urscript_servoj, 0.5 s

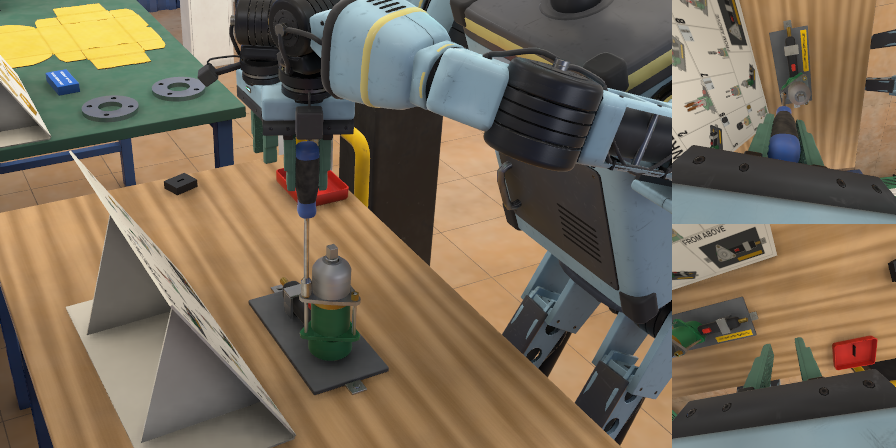R joints 134 56 -109 116 102 -85 57, 435 -269 211, 0 0 -100, 0 -100 0, 31. L joints 132 10 -94 81 110 -92 -41, 488 -1 300, 0 0 -100, -93 37 -1, 29. Torso joints 450. Base. Camera 924 925 849, -39 -76 -51, -89 45 2
servoj([2.3459, 0.9809, -1.9007, 2.0300, 1.7730, -1.4795, 1.0033]) # right
rq_move(183) # right
servoj([2.3048, 0.1751, -1.6396, 1.4208, 1.9206, -1.6140, -0.7085]) # left
rq_move(188) # left
set_torso([0.450])
set_base([0.000, 0.000, 0.0000])

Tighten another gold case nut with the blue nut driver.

servoj([2.3529, 0.9831, -1.8970, 2.0326, 1.7760, -1.4842, 1.0045]) # right
servoj([2.2589, 0.1823, -1.5613, 1.4334, 1.8706, -1.6750, -1.7760]) # left
rq_move(255) # left
set_torso([0.449])
